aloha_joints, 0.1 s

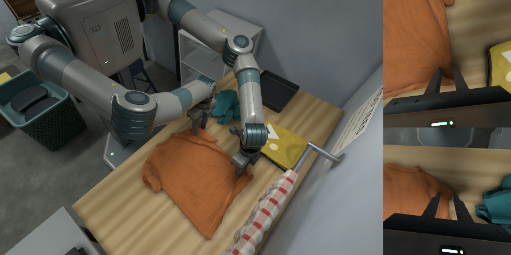R joints 89 -2 -114 97 -93 70 -75, 480 93 807, 0 -7 -100, 9 99 -7, 44. L joints 78 10 -96 58 83 -76 45, 739 58 795, 3 0 -100, 8 100 0, 32. Torso joints 709. Base. Camera 825 -340 1608, -39 43 -82, 74 67 0
[1.369, 0.179, -1.680, 1.017, 1.445, -1.320, 0.789, 0.25, 1.560, -0.031, -1.995, 1.698, -1.628, 1.222, -1.314, 0.34, 0.709, 0.000, 0.000, 0.000]

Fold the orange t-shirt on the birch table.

[1.366, 0.178, -1.682, 1.015, 1.442, -1.316, 0.790, 0.25, 1.558, -0.031, -1.997, 1.696, -1.630, 1.221, -1.315, 0.34, 0.708, 0.000, 0.000, 0.000]
